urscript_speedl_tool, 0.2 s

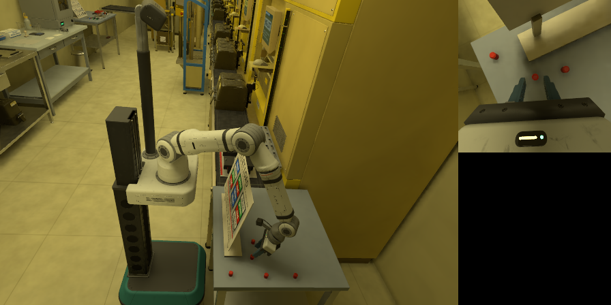R 224 982 710, -40 91 12, 29 0 96, 37. Base. Camera 1048, 6 56 83, 99 -10 0

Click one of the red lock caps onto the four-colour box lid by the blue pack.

speedl(in_tool([-0.002, 0.002, 0.017, 0.00, 0.00, 0.00]), a=5)
rq_move(169)
set_base([0.000, 0.000, 0.00])
